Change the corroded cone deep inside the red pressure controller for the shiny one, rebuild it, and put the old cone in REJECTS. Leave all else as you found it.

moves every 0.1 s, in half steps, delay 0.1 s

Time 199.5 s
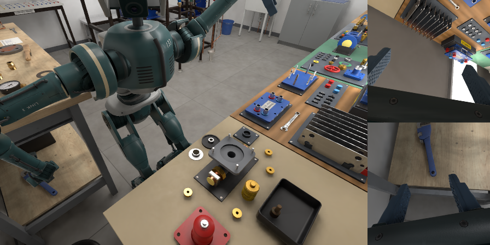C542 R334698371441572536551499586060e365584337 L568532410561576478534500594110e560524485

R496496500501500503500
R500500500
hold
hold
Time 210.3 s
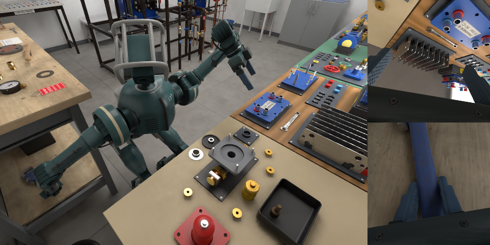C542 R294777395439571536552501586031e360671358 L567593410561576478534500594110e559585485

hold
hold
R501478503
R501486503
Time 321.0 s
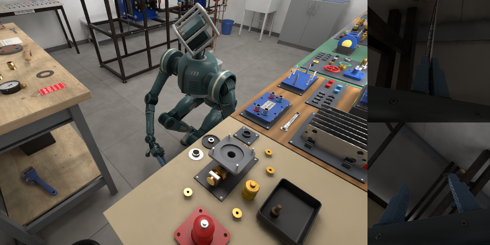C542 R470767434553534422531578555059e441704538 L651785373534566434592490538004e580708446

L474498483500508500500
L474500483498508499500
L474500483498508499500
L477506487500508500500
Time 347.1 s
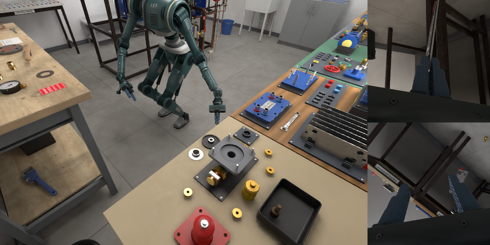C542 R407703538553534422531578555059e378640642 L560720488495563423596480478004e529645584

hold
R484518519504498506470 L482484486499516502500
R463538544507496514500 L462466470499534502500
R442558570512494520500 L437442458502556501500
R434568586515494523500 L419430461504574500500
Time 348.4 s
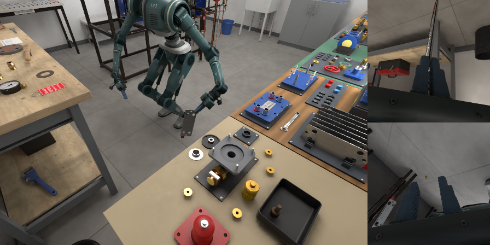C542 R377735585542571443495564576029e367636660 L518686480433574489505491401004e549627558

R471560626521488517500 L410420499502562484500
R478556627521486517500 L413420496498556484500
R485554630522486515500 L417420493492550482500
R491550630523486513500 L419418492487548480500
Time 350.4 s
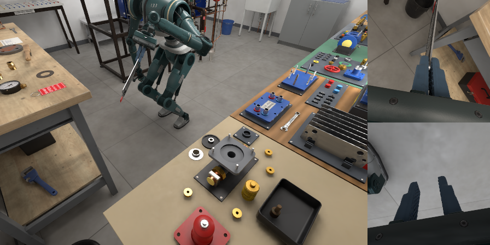C542 R398773695520596518430501572029e387645679 L441599472461570440408464517004e527597513

L418394517431548496500
L424396524431546494500
L440414526442536494500
L459440522458526496500
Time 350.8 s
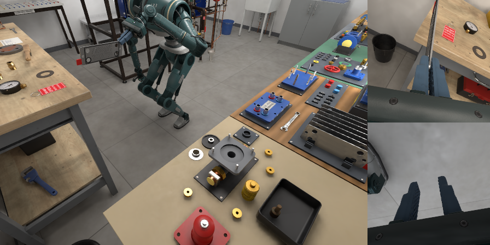C542 R398773695520596519430501572029e387645679 L423577475438538431422486562004e520597510

L480468513477514497500
L494488504
hold
hold
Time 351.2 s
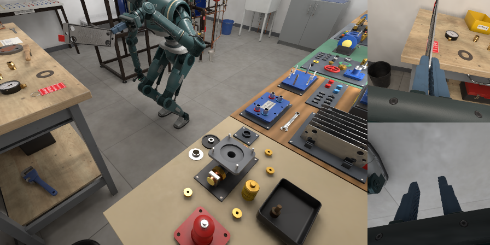C542 R398773695520596519431501572029e387645679 L417569478431526433431501572004e518596509

L500500500499500502500
Le515478500
Le529456498
Le530448499
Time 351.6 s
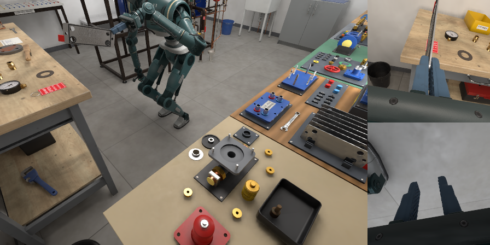C542 R398773695520596519431501572029e387645679 L417569478431525433430501572004e519594509

Le523452501
Le521456502
Le516460502
Le514464503
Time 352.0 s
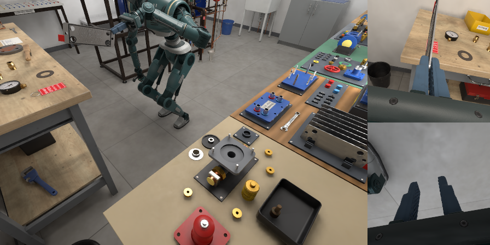C542 R398773695520596519430501572029e387645679 L417569478431525432430501572004e524584509

Le512466503
Le510468502
Le509470504
Le509472506
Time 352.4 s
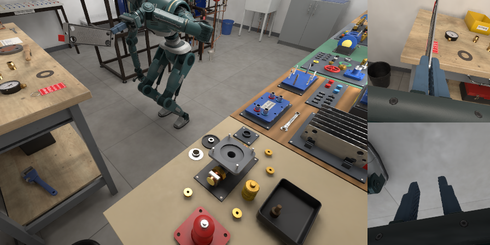C542 R398773695520596519430501572029e387645679 L417569478431525433430501572004e527577509

Re496500494 Le507474503
L500500500e507476505
Le507478505
Le502474505
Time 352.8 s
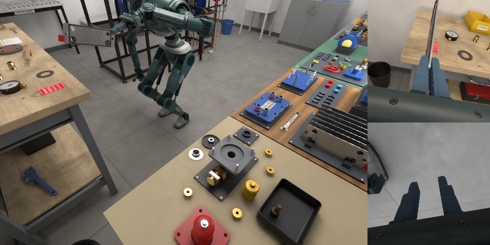C542 R398773695520596518431501572029e387646679 L417569478431525433431501572004e529572510

Le502474505
Le502476505
Le502478505
hold
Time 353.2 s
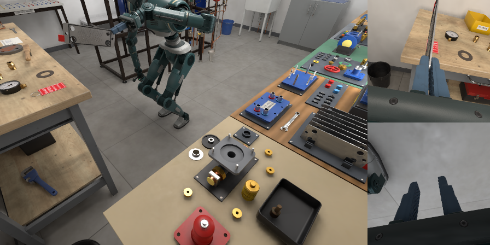C542 R398773695520596519431501572029e386646679 L417569478431525433430501572004e530567511

hold
hold
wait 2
B501500502
B503500507
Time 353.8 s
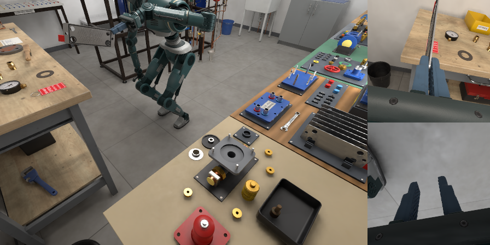C542 R398773695520596518431501572029e386646678 L417569478431525433430501572004e530565512

B506499513
B508498519
B511498525
B513497532
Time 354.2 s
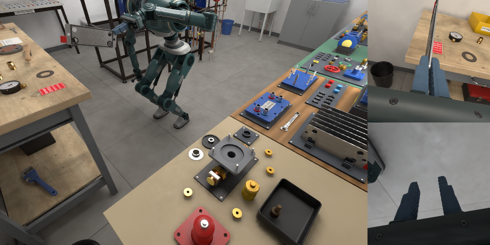C542 R395773692519596519428501570029e383646675 L421569475433525430428501570004e532565513

B516497538
B518497543
B521497548
B523496553
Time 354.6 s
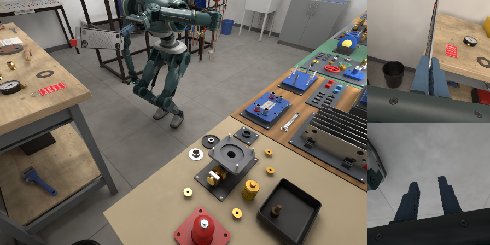C542 R383773680517596521421501562029e373646662 L432569468441525424421501562004e539565517

B525496558
B527496562
B528496566
B530495570
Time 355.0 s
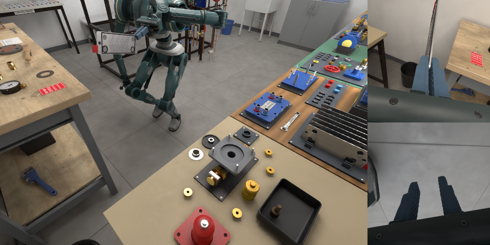C542 R368773660513596524412501548029e361646640 L451569458454525415412501548004e548565524

B532495575
B534495578
B535495580
B536495583
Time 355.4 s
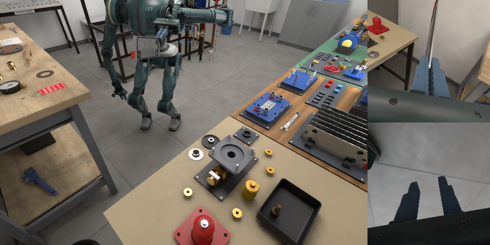C542 R353773631508596526404501528029e350646610 L477569451473525407404501528004e558565537

B536495585
B537495587
B538495588
B538495588
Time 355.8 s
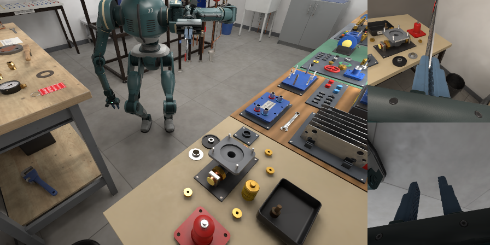C542 R344773594502596527400501504029e347646573 L509569450497525403400501503004e566565553

B538495589
B538495589
B538495589
B538495588
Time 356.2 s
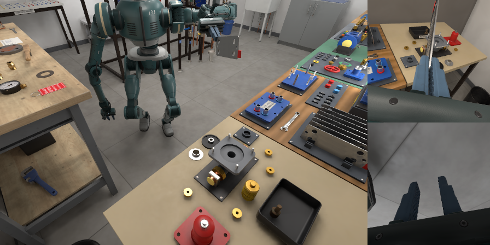C542 R345773554495596527403501478029e353646535 L541569458522525406403501478004e570565571

B538495587
B537495585
B536495583
B534496580
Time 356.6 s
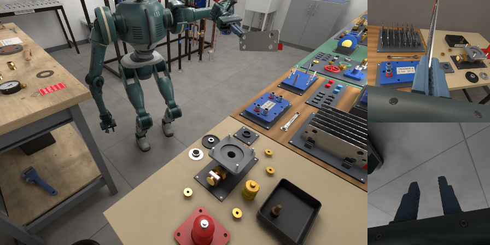C542 R356773516488596524411501454029e368646500 L569569472545525414411501454004e569565590

B533496578
B532496574
B530495570
B528495565
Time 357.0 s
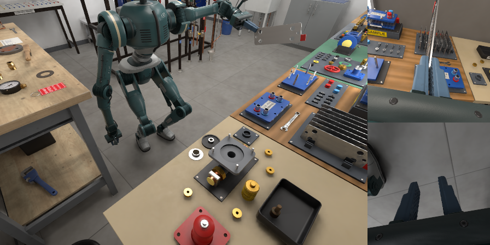C542 R373773486483596521424501435029e389646473 L592569492563525427424501435004e565565606

B527496562
B525496557
B523496553
B520496547
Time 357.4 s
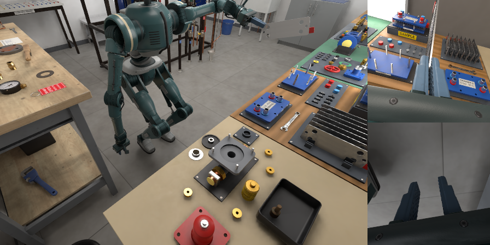C542 R392773465479596518437501422029e410646455 L606569510575525439437501422004e558565618

B518497542
B515498537
B513498531
B510498525
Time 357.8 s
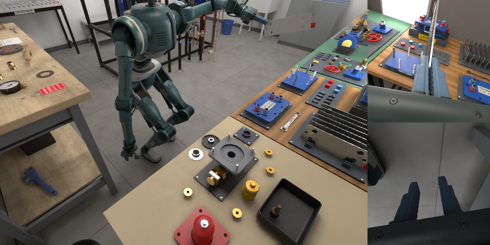C542 R407773452477596515447501415029e426646445 L613569524582525449447501415004e553565625

B508498518
B505499513
B503499507
B502499501
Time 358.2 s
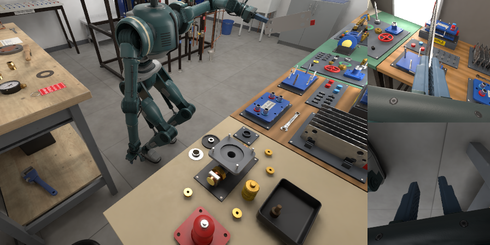C542 R414773447476596513452501412029e434646441 L616569531585525454453501412004e550565628

B503496497
B505492495
B508487493
B512483490
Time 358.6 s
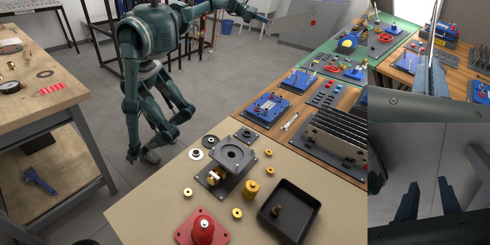C542 R414773446476596513452500412029e434646439 L616569529585525454452501412004e550565626

B515479488
B517475487
B518472485
B520469482
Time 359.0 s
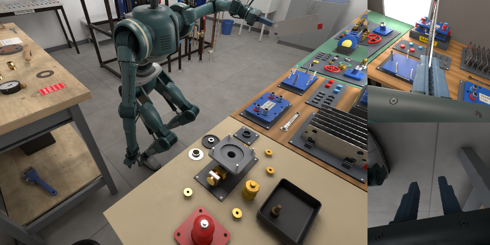C542 R413773437477596514449500414029e432646430 L617569514584525451449501414004e554565613

B522467481
B524464480
B525463479
B525461478
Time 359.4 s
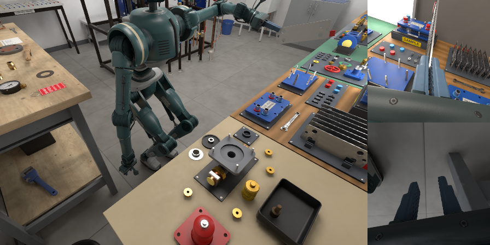C542 R409773423478596515445501417029e428646415 L617569488581525447445501417004e560565591

B526460477
B526460477
B527460477
B526460478
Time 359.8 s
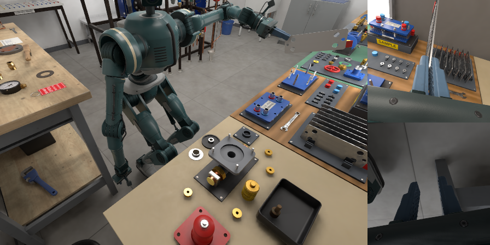C542 R404773407479596517439501420029e422646397 L616569458577525442440501420004e565565564

B526461478
B524463479
B523465480
B522467481
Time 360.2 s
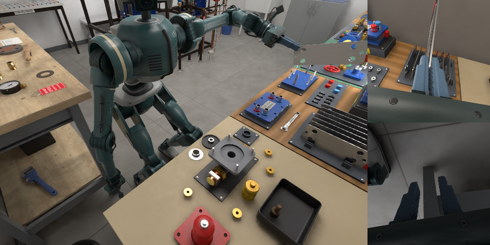C542 R397773391480596518434501425029e415646380 L612569428573525437435501424004e569565538

B521469483
B518472484
B516476487
B513480488
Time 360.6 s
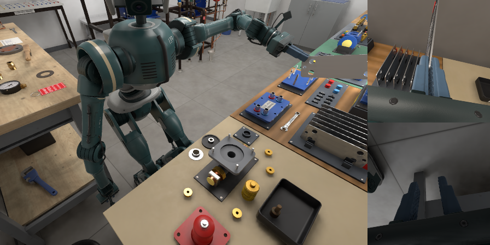C542 R392773378481596519431501428029e409646367 L608569405570525433431501428004e571565516

B511484491
B508488493
B506492496
hold
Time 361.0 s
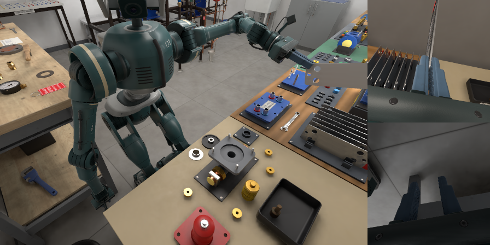C542 R388773372481596520429501430029e405646360 L605569392568525431429501430004e571565505

hold
hold
L508520490503500503500
L518540477508500507500
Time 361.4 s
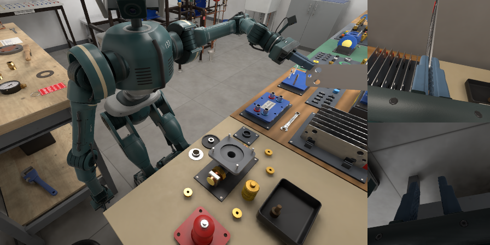C542 R388773371481596520428501430029e405646359 L605569391568525431429501430004e571565503

L526558467513500511500
L529564466514500514500
L529570464514500514500
L529568464514500514500e515494457
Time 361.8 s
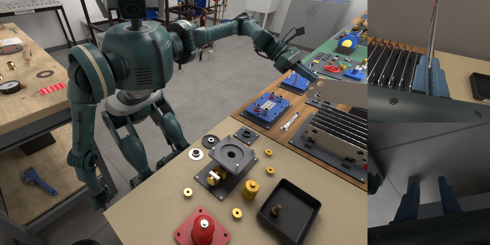C542 R388773371481596520428501430029e405646359 L610580385565536434428501430004e574564497

L529570464514500514500e515494452
L529570466514500514500e513494451
L524574473512500513500
L517576479507500509500
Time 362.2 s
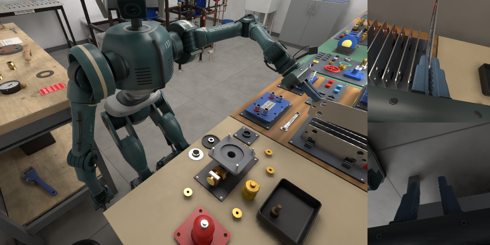C542 R388773371481596520428501430029e405646359 L616594378561550438428500430004e577563487

L511578489503500503500
L505574493
L501560498500500500500
L500544500
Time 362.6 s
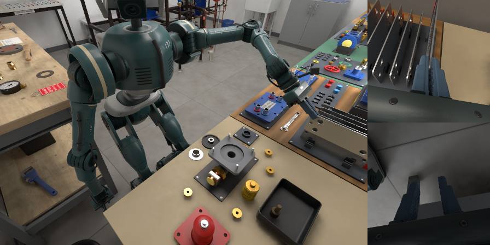C542 R388773371481596520428501430029e405646359 L619611375558554440428500430004e579568481

L500532500
L500526500e501504492
L500514500
hold
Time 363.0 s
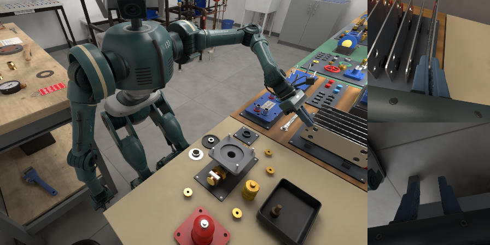C542 R388773371481596520428501430029e405646359 L619619374558555440428500430004e579571480

hold
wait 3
L501496498
hold
hold
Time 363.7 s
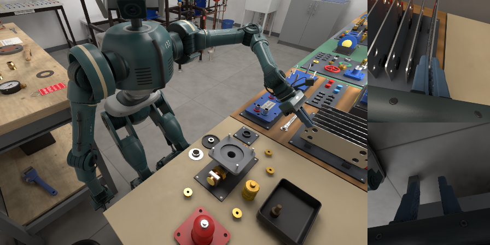C542 R388773371481596520428501430029e405646359 L619619374558555440428500430004e579571480

hold
L498502499
L498504499
L498506499
L498508499
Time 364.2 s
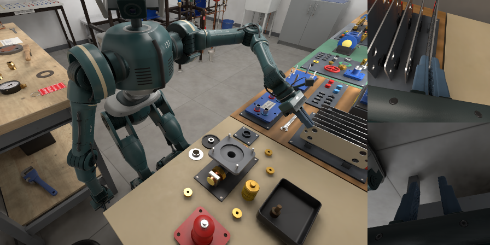C542 R388773371481596520428501430029e405646359 L619619374558555440428500430004e579571480

L500508500
L500510500
L500508500
L500508500
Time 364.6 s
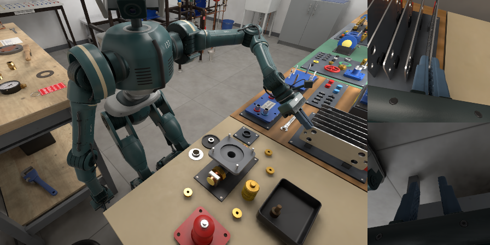C542 R388773371481596520428501430029e405646359 L619621374559554440428500430004e579572480

L500510500
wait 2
L500506500
L500504500
hold
